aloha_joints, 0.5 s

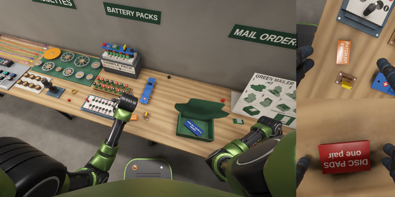R joints 59 10 83 -39 -77 -125, 242 -650 24, -18 8 -98, 41 91 0, 113, tips 0 -65 146, 12 65 147, -12 65 147. L joints -24 -7 121 -23 -80 -163, 444 131 141, 0 19 -98, 100 0 0, 99, tips 0 59 146, 12 -57 147, -12 -57 147. Torso joints 749. Base. Head 0 60. Camera 99 -2 878, 50 0 -87, 0 -100 0
[-0.420, -0.121, 2.117, -0.409, -1.397, -2.847, 0.78, 0.000, 0.059, 0.146, 0.012, -0.057, 0.147, -0.012, -0.057, 0.147, 1.029, 0.170, 1.441, -0.679, -1.349, -2.188, 0.90, 0.000, -0.065, 0.146, 0.012, 0.065, 0.147, -0.012, 0.065, 0.147, 0.749, 0.000, 0.000, 0.000, 0.001, 1.050]

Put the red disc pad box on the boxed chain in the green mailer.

[-0.420, -0.120, 2.116, -0.410, -1.398, -2.847, 0.79, 0.000, 0.058, 0.146, 0.012, -0.057, 0.147, -0.012, -0.057, 0.147, 1.032, 0.172, 1.418, -0.678, -1.331, -2.178, 0.84, 0.000, -0.061, 0.146, 0.012, 0.061, 0.147, -0.012, 0.060, 0.147, 0.749, 0.000, 0.000, 0.000, 0.001, 1.050]
